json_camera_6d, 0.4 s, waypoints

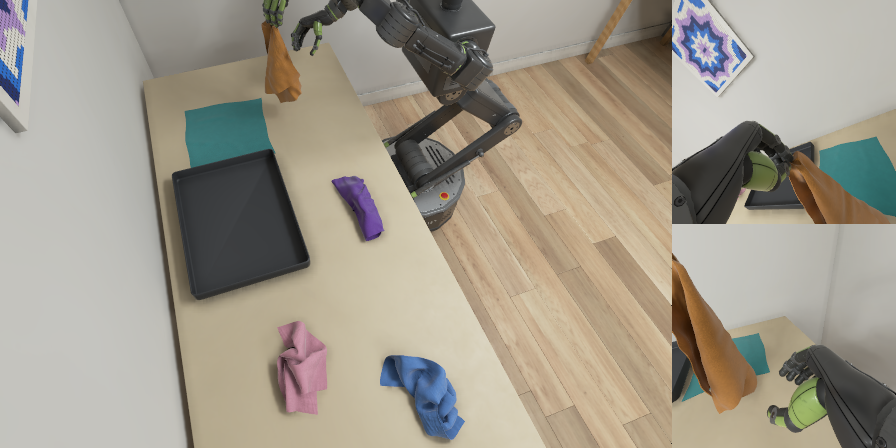R -109 -602 1401, -28 90 34, -93 -35 15, 45, tips 15 17 124, 21 77 125, 4 77 125, -12 78 122, -27 80 109. L -182 -589 1172, -33 69 64, 70 -27 66, 0, tips 14 -47 121, 22 -57 126, 4 -54 123, -12 -52 122, -28 -54 109. Base. Camera 1835, 0 -52 -85
{"right": {"position": [-0.109, -0.602, 1.401], "rotation": [-0.254, 0.271, -0.928, -0.926, -0.346, 0.152], "gripper": 0.045, "thumb": [0.015, 0.017, 0.124], "index": [0.021, 0.077, 0.125], "middle": [0.004, 0.077, 0.125], "ring": [-0.012, 0.078, 0.122], "little": [-0.027, 0.080, 0.109]}, "left": {"position": [-0.182, -0.589, 1.172], "rotation": [-0.630, -0.668, 0.397, 0.702, -0.270, 0.659], "gripper": 0.000, "thumb": [0.014, -0.047, 0.121], "index": [0.022, -0.057, 0.126], "middle": [0.004, -0.054, 0.123], "ring": [-0.012, -0.052, 0.122], "little": [-0.028, -0.054, 0.109]}, "base": [0.000, 0.000, 0.000]}

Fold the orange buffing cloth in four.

{"right": {"position": [-0.106, -0.572, 1.376], "rotation": [-0.415, 0.087, -0.906, -0.797, -0.515, 0.315], "gripper": 0.044, "thumb": [0.015, 0.017, 0.124], "index": [0.021, 0.076, 0.125], "middle": [0.004, 0.076, 0.125], "ring": [-0.012, 0.077, 0.122], "little": [-0.027, 0.079, 0.109]}, "left": {"position": [-0.182, -0.589, 1.172], "rotation": [-0.632, -0.668, 0.393, 0.698, -0.269, 0.664], "gripper": 0.000, "thumb": [0.017, -0.058, 0.116], "index": [0.021, -0.047, 0.121], "middle": [0.004, -0.053, 0.123], "ring": [-0.012, -0.053, 0.122], "little": [-0.028, -0.056, 0.109]}, "base": [0.000, 0.000, 0.000]}
